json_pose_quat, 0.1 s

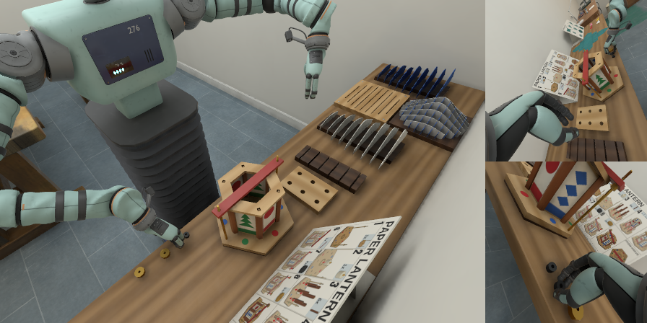R 393 -193 12, 0 0 -100, 94 34 0, 11, tips 13 27 104, 20 51 105, 5 50 105. L 458 327 291, 0 0 -100, -64 76 0, 13, tips 13 -27 104, 18 -52 106, 4 -52 105. Base. Camera 785 -234 689, -51 44 -74, 70 71 -7
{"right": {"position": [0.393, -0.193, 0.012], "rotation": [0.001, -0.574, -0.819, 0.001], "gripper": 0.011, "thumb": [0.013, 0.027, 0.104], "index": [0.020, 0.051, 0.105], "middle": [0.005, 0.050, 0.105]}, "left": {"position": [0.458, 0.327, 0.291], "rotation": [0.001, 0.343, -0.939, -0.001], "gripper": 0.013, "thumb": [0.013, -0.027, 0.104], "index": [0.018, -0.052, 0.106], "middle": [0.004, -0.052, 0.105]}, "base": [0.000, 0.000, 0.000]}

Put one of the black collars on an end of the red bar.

{"right": {"position": [0.393, -0.193, 0.011], "rotation": [0.002, -0.574, -0.819, 0.002], "gripper": 0.000, "thumb": [0.013, 0.033, 0.103], "index": [0.019, 0.048, 0.105], "middle": [0.005, 0.046, 0.104]}, "left": {"position": [0.458, 0.326, 0.291], "thumb": [0.013, -0.026, 0.104]}}
